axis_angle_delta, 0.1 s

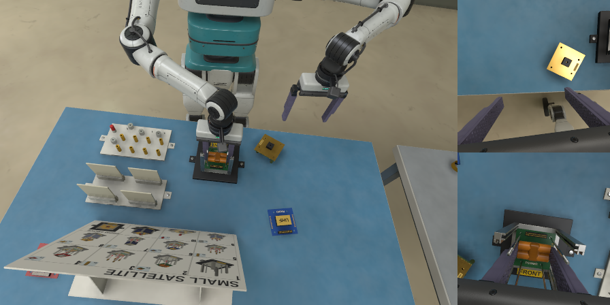R 554 -19 892, 0 0 -100, -10 -99 0, 63. L 449 269 989, 0 0 -100, 0 -100 0, 128. Base. Camera 959 -50 1603, -51 8 -86, 2 100 8

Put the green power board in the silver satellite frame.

right position: 0.0 0.0 0.0; gripper: 7.3
left position: 0.0 0.0 0.0
